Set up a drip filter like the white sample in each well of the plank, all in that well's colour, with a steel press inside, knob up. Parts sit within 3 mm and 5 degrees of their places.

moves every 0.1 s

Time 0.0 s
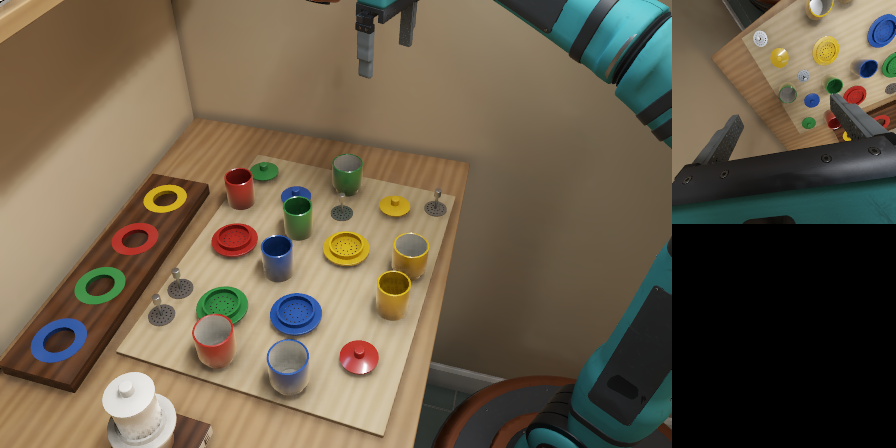C545 R517616460500600500445500417110

R501499499500500500466
R499501494
R496505487500501500500
R492511475500502500500
R487518463500504500500
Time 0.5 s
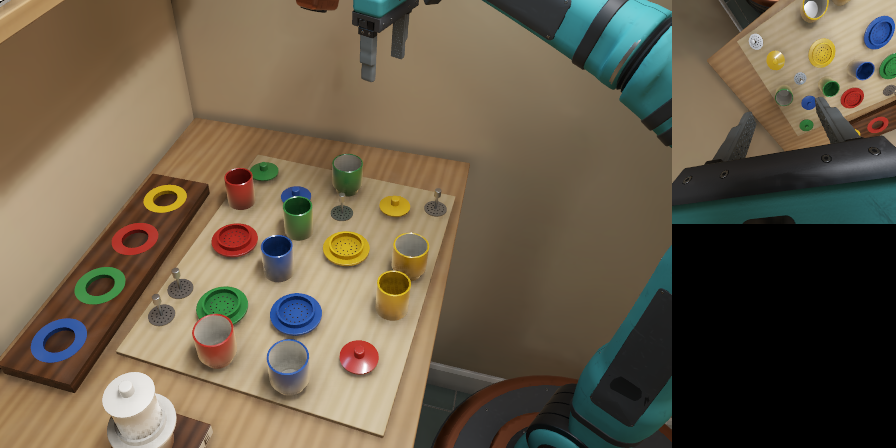C545 R516618457500600500444500417076

R483524452500506500500
R481527445500507500500
R480528443500508501500
R480529443500509501500
R479528443500510501500
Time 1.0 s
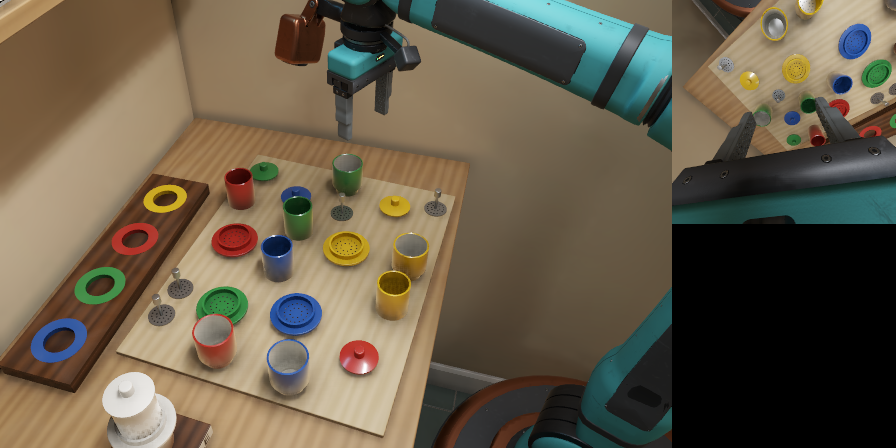C545 R508631433500600500435501424076

R479529443500510500500
R479528442499510500500
R480529442499511501500
R480529443499511501500
R480529443500511501500
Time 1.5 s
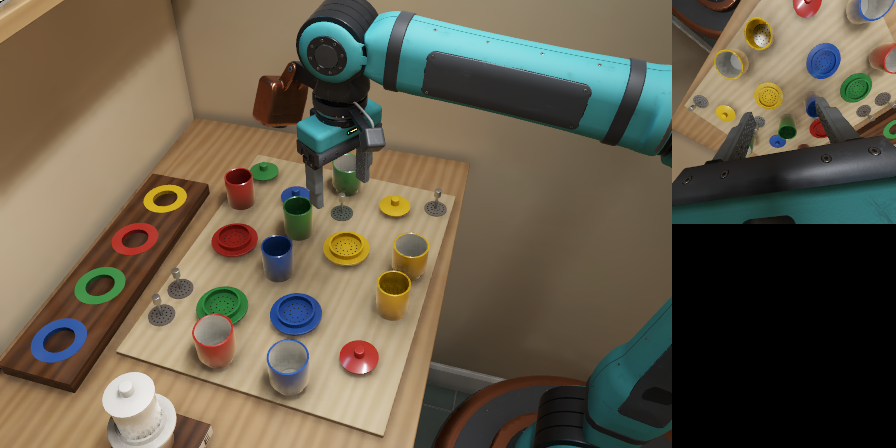C545 R499643409500600500424501435076

R479528443500511500500
R479529442499511500500
R479529442499510500500
R479529443499510501500
R479529443499509501500
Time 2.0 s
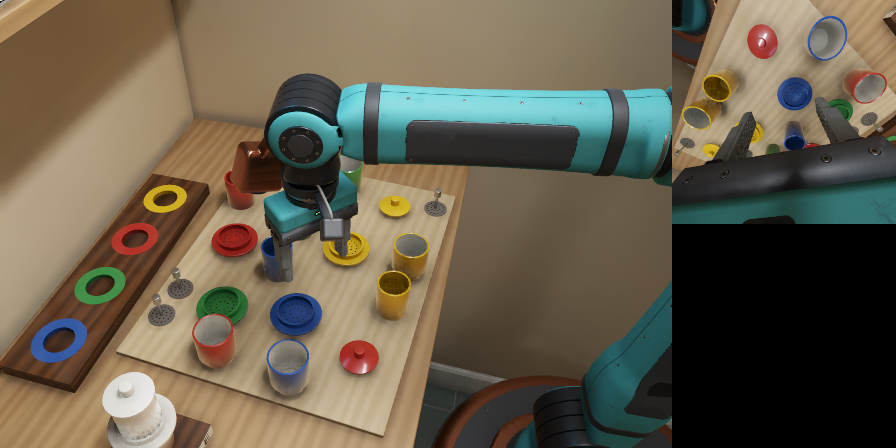C545 R491655387501600501416501446076

R479530444499508501500
R481531448499507500500
R484532454500505500500
R488529465500504500500
R492525478
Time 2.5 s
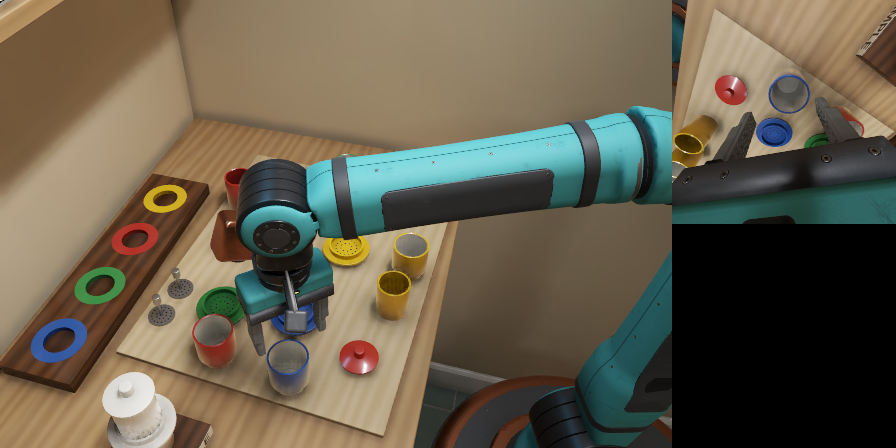C545 R483669365501600501411501455076

R497516489
R499508496
hold
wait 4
R502498500
hold
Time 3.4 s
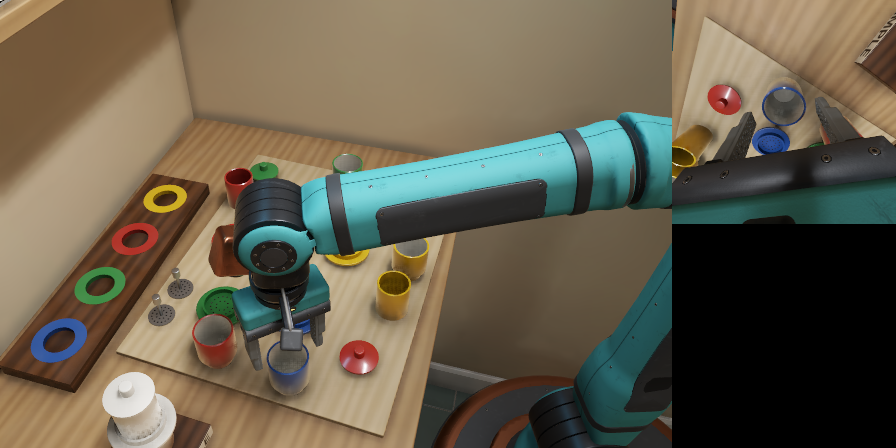C545 R483673363500600500411501455076

hold
hold
R501500501
R501505501
R501512501
R501519501
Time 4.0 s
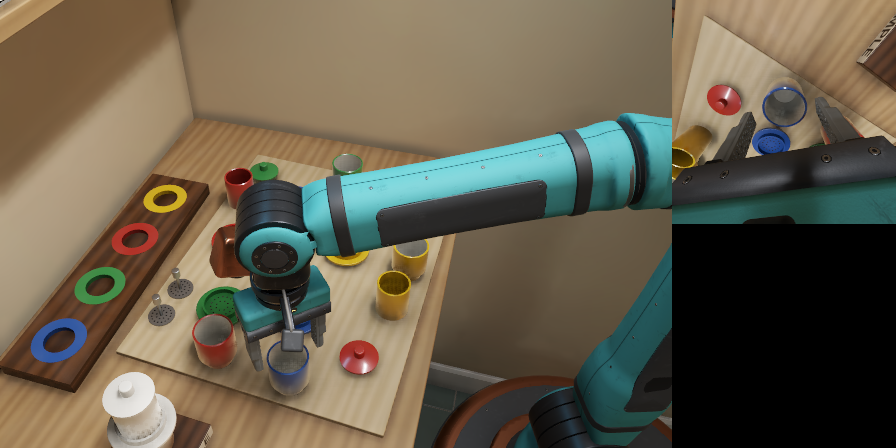C545 R483674363500600500411501455076

R501521500
R501517500
R501511500
R501505500
hold
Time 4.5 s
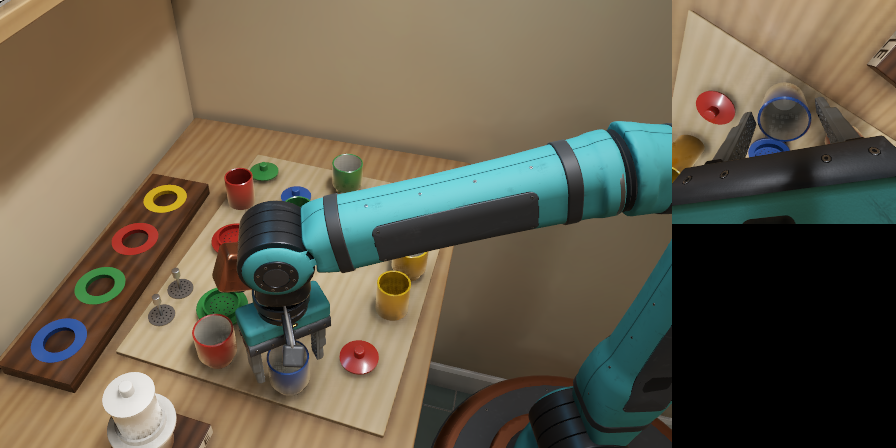C545 R483681363500600500411501455076

hold
R501499500500500501475
hold
hold
hold
